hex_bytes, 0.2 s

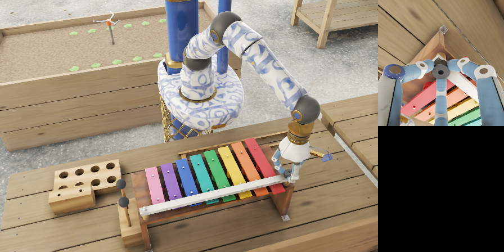R 287 820 682, 0 100 0, -87 0 -49, 24, tips 0 -20 145, 17 10 146, -16 10 145. Base. Camera 1040, -2 67 74, 100 3 0

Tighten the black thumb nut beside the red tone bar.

7FC801802804804D16EFB800800800800800800800800800800800800
